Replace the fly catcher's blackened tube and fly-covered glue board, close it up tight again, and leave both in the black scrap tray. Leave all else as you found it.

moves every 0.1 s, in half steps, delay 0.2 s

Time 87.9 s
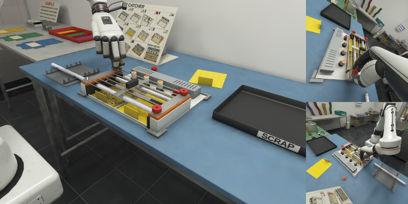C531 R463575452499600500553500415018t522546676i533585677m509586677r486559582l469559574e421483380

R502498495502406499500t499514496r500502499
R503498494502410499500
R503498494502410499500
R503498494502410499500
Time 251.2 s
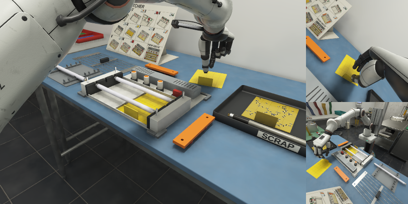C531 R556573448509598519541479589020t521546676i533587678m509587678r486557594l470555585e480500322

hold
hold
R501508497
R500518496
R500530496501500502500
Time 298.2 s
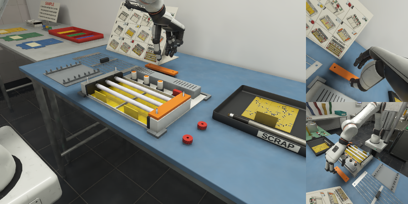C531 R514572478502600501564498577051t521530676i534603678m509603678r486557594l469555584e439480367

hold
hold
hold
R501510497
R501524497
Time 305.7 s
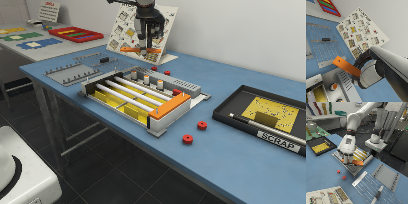C531 R491563465502600504510496599031t522541676i533593678m509593678r486560580l469560572e431470352

R413500450497436504500
R407500447498432505500
R406502445498430505500
R407508448496432505500
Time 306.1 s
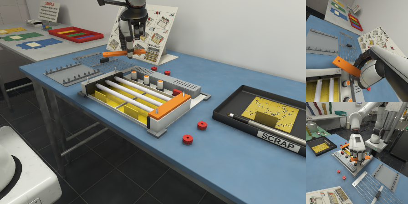C531 R474563456501600505468496595031t522541676i533593678m509593678r486560580l469560572e428467347

R430528461496448505500
R455542472496466505500
R478542485496484505500
R492528493
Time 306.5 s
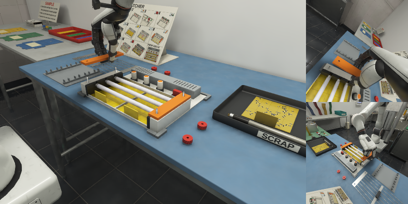C531 R456565446499600505428496570031t522541676i533593678m509593678r486560580l469560572e426467346

R498512496
R501504497
R501500497
hold
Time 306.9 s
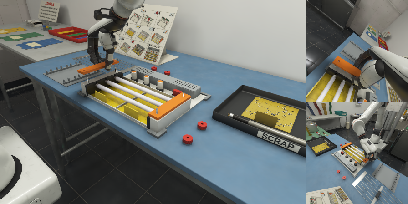C531 R453572444498600503424496565031t522541676i533593678m509593678r486560580l469560572e427468349

Rt500516496m499492497r500501499
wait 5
R501498497
R504498495
R505498493501502497500
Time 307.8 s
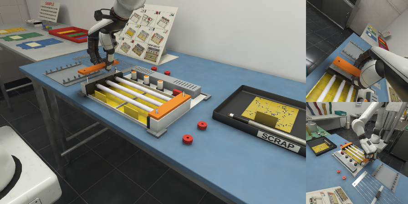C531 R453572444497600502424496565031t521541676i533593678m509593678r486561579l469560572e427468349

R507500492
R507500492501502497500
R509500491501504497500
R507500492
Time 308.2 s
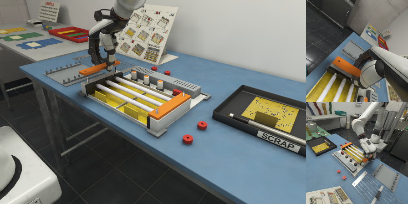C531 R454573443499600503425497566031t521541676i533593678m509593678r486561579l469560572e427468348

R503504494
R501508497
R501510497
R501508497
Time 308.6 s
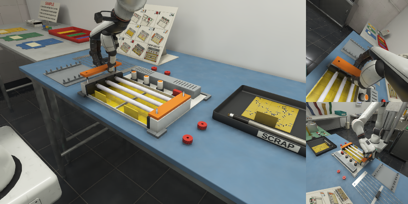C531 R455574442500600503426498567031t521541676i533593678m509593678r486561579l469560572e427467347

R499508498
R499510498
R499510498
R501510497
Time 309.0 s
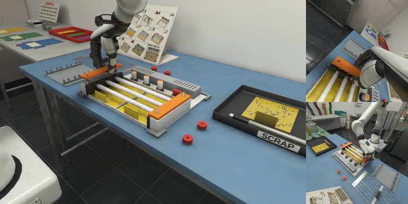C531 R455576442500600503426498567031t521541676i533593678m509593678r486561579l469560572e427468348

R501510497
R500510496
R501508497
R501508497
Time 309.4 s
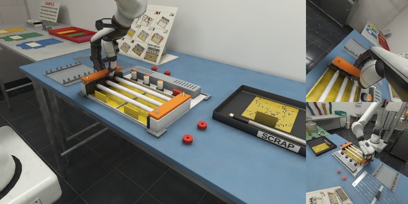C531 R455579442499600503426498567031t521541676i533593678m509593678r486561579l469560572e428468349

R501508497
R501498497
R501496497
hold
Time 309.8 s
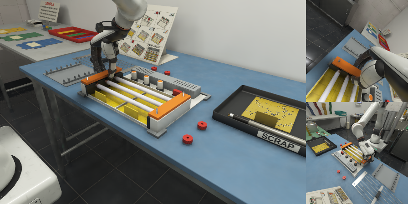C531 R455580442499600503426497567031t521541676i533593678m509593677r486561579l469560572e429468350

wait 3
Rt500511497i499495499m500494498
Rt500503500i500498500m500498500
Rt500499500i500501500m500501500
R501496497t500499500i500501500m500501500
R501486497t500498500i500502500m500502500
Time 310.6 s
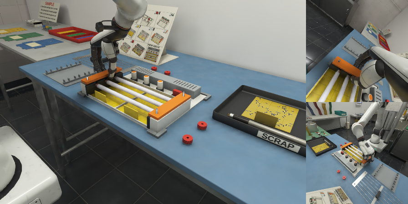C531 R455579442500600503426498567033t521540677i533593678m509594678r486561579l469560572e428468349

R499468498t500498500i500502500m500502500
R499440503t500494500i500506500m500505500r500499502l500499502
R495422512t500494500i500505500r500498506l501497504
R489432543r500498505l501497508
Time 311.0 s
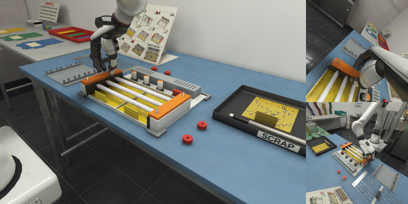C531 R456575442500600503426498567038t521538677i533596678m509597678r486561579l469560572e428468348

R481456577r500498509l501499504
R477484595l500500502
R474494601r500499506l500500502
R474500601503498501500
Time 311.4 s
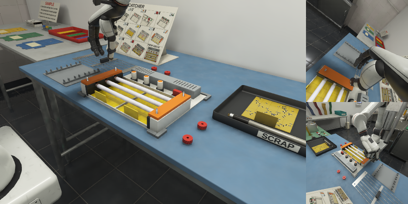C531 R453562454500600503425498567047t521532677i533601678m509601678r486558588l469557579e427468350

R474500601r500500503l500500502
R474500601504500503500l501500502
R474500601504500503500l501500502
R475500603l501500502
